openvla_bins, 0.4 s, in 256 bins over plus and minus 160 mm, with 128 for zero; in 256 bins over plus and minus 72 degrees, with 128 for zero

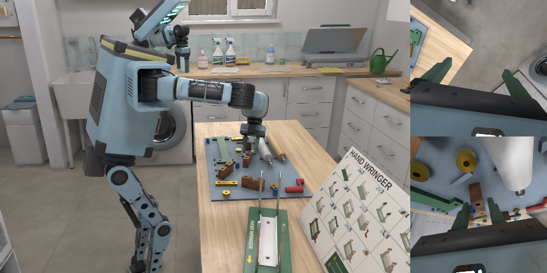R 203 66 1484, -18 97 -18, 94 12 -32, 38. L -129 -392 1878, 1 92 39, -45 -34 83, 110. Base. Camera 689, -1 -92 -38

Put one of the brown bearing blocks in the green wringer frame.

128 139 133 128 128 128 89 128 128 128 128 128 128 255 128 128 128
